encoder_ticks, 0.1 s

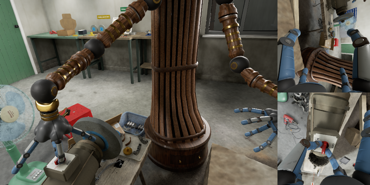R joints -106 -58 108 59 53 -81 -45, 629 -786 329, 9 -5 -99, 90 43 6, 22, tips 0 -21 179, 146 0 157, -2 21 179, -146 0 157. L joints 4 23 12 58 47 -115 93, 589 129 242, -33 -82 -47, 34 -57 75, 195, tips 0 110 179, 110 0 179, 0 -110 179, -110 0 179. Torso joints 328. Base. Camera 1196 -551 858, -88 16 -45, 20 98 -5
842,1389,3278,2717,2646,1124,1539,22,0,-21,179,146,0,157,-2,21,179,-146,0,157,2095,2308,2184,2703,2587,735,3112,195,0,110,179,110,0,179,0,-110,179,-110,0,179,328,0,0,2048

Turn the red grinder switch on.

840,1392,3298,2722,2636,1106,1683,19,0,-20,178,145,0,158,-2,19,179,-146,0,157,2095,2308,2185,2703,2587,735,3111,195,0,110,179,110,0,179,0,-110,179,-110,0,179,329,0,0,2048
